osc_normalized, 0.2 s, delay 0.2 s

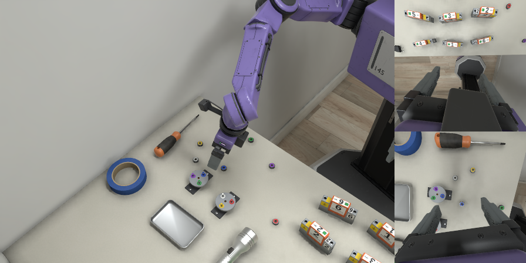R 635 -147 87, 13 -23 -97, -87 -50 0, 94. L 398 231 229, 0 0 -100, 0 -100 0, 94. Camera 1011 392 985, -31 -55 -78, -83 56 -6

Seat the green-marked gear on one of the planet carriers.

[-0.122, -0.033, -0.026, -0.028, -0.013, 0.135, 0.33, 0.000, 0.000, 0.000, 0.000, 0.000, 0.000, -1.00]
